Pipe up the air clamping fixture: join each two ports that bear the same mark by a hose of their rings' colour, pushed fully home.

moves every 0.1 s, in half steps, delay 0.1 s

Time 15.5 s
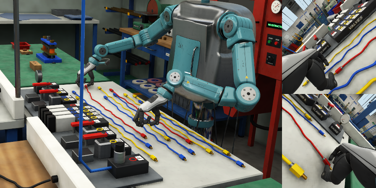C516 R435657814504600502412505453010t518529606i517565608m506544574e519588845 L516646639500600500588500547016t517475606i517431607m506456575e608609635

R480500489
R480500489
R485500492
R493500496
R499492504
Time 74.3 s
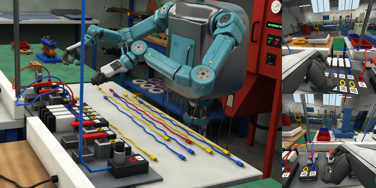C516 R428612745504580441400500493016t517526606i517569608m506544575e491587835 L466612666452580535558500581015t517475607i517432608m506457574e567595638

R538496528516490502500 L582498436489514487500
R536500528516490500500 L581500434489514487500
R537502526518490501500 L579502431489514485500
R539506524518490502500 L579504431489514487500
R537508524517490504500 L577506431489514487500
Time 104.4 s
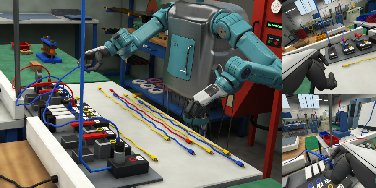C516 R451602675478573435405500533002t518534606i519557607m506545563e489591767 L554616586477594525575501566016t517475607i517432607m507457574e638585635

R498504500500504500500 L534514504494510492500
L518508502
L508504500
L504502501500500500500
hold
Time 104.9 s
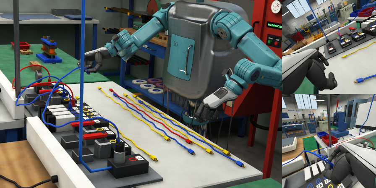C516 R451603675475572436407500536002t518534606i519557607m506545563e490592766 L563619588484597521580500560016t517475607i517432607m507457574e642586640

hold
L498500500
R499500504 L496500501 B500501501
R495500511498502500500 L490500506500502500500 B500502503
R491500520 L483500510 B500504505
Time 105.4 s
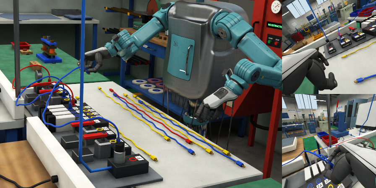C516 R451603675475572435407500536002t518534606i519557607m506545563e490592766 L563620588484597521580500560016t517475607i517432607m507457574e642586640

R487500528500504500500e488500524 L474500514500504500500 B500506508
R482500537502504500500 L466500518500504500500 B501508511
R479500544500506500500 L462500521500506500500 B501510514
R475502551500508500500t501511494 L454500526500506500500 B500512515
R473500557500508500500 L449500529500508500500 B500513517
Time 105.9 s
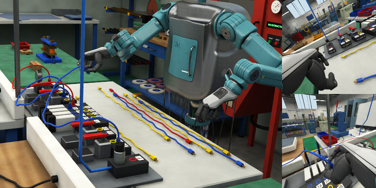C516 R450603675475572435407500536002t518534606i519557607m506545563e488593766 L563620588484597521580500560016t517475607i517432607m507457574e645586636

R470498561500508500500 L445500531500508500500 B500514519
R467502566500508500500e484504554 L440500534500508500500 B501515520
R466502570500508500500e483502558 L439500536500508502500e480486474 B501515520
R466500570500508500500e485502558 L437500536500510502500 B501516521
R468500570500510500500e490502557 L439500538500510500500 B500516522
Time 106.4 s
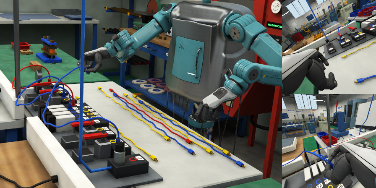C516 R450603675475572435407500536002t517534606i519557607m506545563e487595765 L563620588485597520580500560016t517475607i517432607m507457574e651583628

R466498570500510500500 L439500536500508500500 B500515521
R468500568500508500500 L440500534500508500500 B500515520
R469500566500508500500 L442498533502508500500 B501514519
R471500559502508500500 L449500530501508502500 B501513518
R475500551502508500500 L454500528500508502500 B500512516
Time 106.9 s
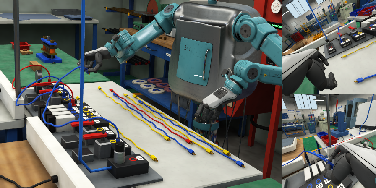C516 R451603675475572435407500536002t517534606i519557607m506545563e486595765 L563619588485597520580500560016t517475607i517432607m507457574e656581619

R478500546500506500500e492492541 L459500525500506500500 B500511514
R481500541500504500500 L466500522500504500500 B500509512
R484500531500504500500 L471500515500504500500 B500507509
R488500522 L479500511 B500505506
R493500513 L488500505 B501503504
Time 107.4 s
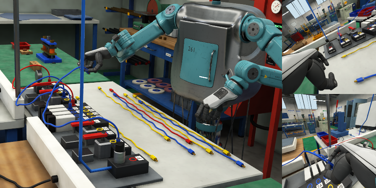C516 R451603675475572435407500536002t517534606i519557607m506545563e486594765 L563620588485597521580500560016t517475607i517432607m507457574e658586616

R497500505 L497500505
R497500505 L497500505 B500501502
R496500516500502500500 L489500510500502500500 B501503504
R493500527500504500500 L482500516500504500500 B502505508
R487500536500504500500 L475500518500504500500 B503507511
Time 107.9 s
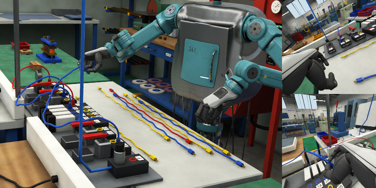C516 R451603675475572435407500536002t517534606i519557607m506545563e486594765 L563619588485597521580500560016t517475607i517432607m507457574e658587615

R485502544500506500500 L467500523500506500500 B503509513
R482500553500506500500 L462500530500506500500 B504511515
R480500561500508500500e498482557 L457500532500508500500 B504512517
R477498566500508500500e496478565 L452500535500508500500 B504513518
R476500572500508500500e499476568 L449500539500508500500 B505513520
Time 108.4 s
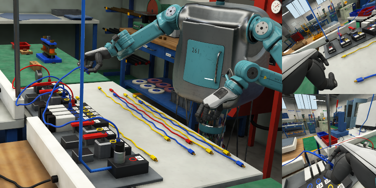C516 R451603675475572435407500536002t517534606i519557607m506545563e486592766 L563620588485597520580500560016t517475607i517432607m507457574e658591612

R477500575500508500500e503474571 L448500543500508500500 B505514521
R475500576500510500500e504466573 L446500542500510502500 B505515522
R477500577500510500500e504458573 L446502542500510502500 B505515522
R477500577500510500500 L447500540500508500500 B506514521
R475500574500508500500t500511494 L447500540500508500500 B506514520
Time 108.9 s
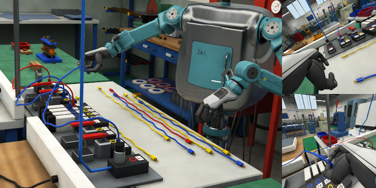C516 R451603675475572435407500536002t517534606i519557607m506545563e486584769 L563620588484597520580501560016t517475607i517432607m507457574e658597609

R474502570500508500500 L449500539500508500500 B505514520
R479500565500508500500 L456500536500508500500 B504513519
R483498560502508500500 L461498531500508500500 B504511517
R482500553502506500500 L464500530502506500500 B504510514
R483502543500506498500 L467500523500504500500 B503508512
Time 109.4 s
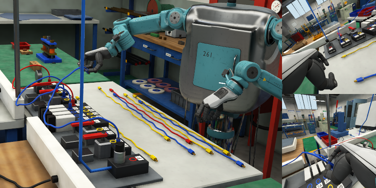C516 R451603675474572436407500536002t516534606i519557607m506545563e486567770 L563619588485597520580500560016t517475607i517432607m507457574e657600606

R487500534 L475500518500504500500 B502506510
R494498525500502500500 L482500514500504500500 B501505507
R496498516 L489500510 B501503504
R499500506
hold
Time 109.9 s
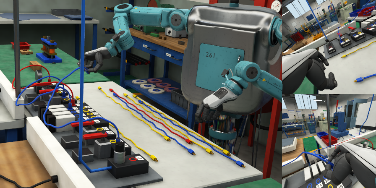C516 R451603675475572435407500536002t516534606i519557607m506545563e485551767 L563620588485597520580500560016t517475607i517432607m507457574e656601605

hold
hold
hold
R497502495495514503500
R492504492491530504500
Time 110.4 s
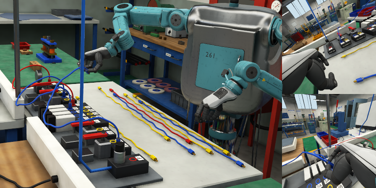C516 R451603675474572435407500537002t516534606i519557607m506545563e485550767 L563620588485597520580500560016t517475607i517432607m507457574e656601605

R492506490491538504500
R493506488490538506500
R493508488492538508500
R492510490492538508500
R495514488491538510500
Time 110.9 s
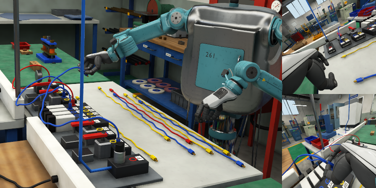C516 R448604673453566441422500562002t516534606i519557607m506545563e488580757 L563620588485597520580500560016t517475607i517432607m507457574e656601605

R497518489493536513500
R499526489494534515500e533570436
R500536492496534517500e548578440
R506552493497532522500e560578443
R510564494500530525500e567570449
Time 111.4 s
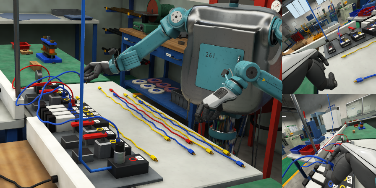C516 R446611671427554459449496586002t516534606i519557607m506545563e495599740 L563620588485597520580500560016t517475607i517432607m507457574e656601605

R510576494503526528500e570564452
R503582495505522528500e570554450
R486576490507518522500e561540447
R465558485504512516500e543524443
R453538482502506509500e523510448
